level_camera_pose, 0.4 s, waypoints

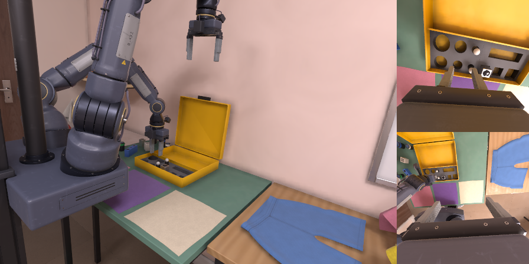R 12 -35 877, 0 100 0, 80 0 -60, 110. L -171 407 1050, 0 100 0, 85 0 -53, 42. Base. Camera 502, 2 27 96, 100 -8 0
R503491469500600500580500440110 L457602513500600500585500447042 B500500500

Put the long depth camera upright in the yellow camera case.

L429602543500600500594500465042
